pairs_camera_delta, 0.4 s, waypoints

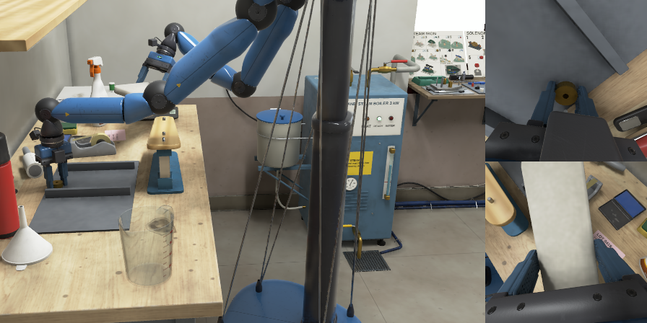R -333 -272 2106, -37 91 -21, -91 -30 30, 82. L -554 63 1743, -1 93 37, -76 23 -61, 33. Base. Camera 726, 1 -93 -37

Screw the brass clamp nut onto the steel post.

R: position x=+0 y=-1 z=+0 rotation rx=+0.0 ry=+0.0 rz=+0.0 grip=-10 | L: position x=+1 y=-18 z=-5 rotation rx=+0.0 ry=+0.0 rz=+0.1 grip=-33 | base forward=+0 left=+0 turn_left=+0.0
